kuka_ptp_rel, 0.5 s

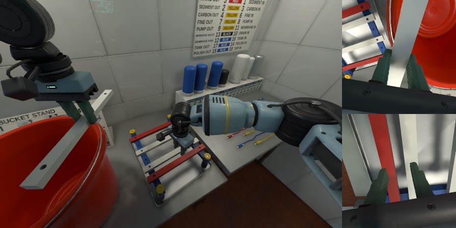R joints 113 17 -102 93 -91 79 -51, 480 -37 150, 0 -1 -100, 79 61 0, 36. L joints 151 50 -103 114 119 -96 63, 406 231 406, 0 0 -100, -2 100 0, 25. Torso joints 442. Base. Head 0 40. Camera 179 0 614, 77 0 -64, 0 -100 0

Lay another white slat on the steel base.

R: PTP_REL {A1 -0.01, A2 -0.17, A3 0.00, A4 -0.17, A5 0.03, A6 0.04, A7 -0.01}
L: PTP_REL {A1 -0.04, A2 0.16, A3 -0.03, A4 -0.01, A5 -0.06, A6 -0.02, A7 -0.15}
L: GRIP(17.4)
SET_base({forward 8.1, left -76.5, turn_left 3.77})
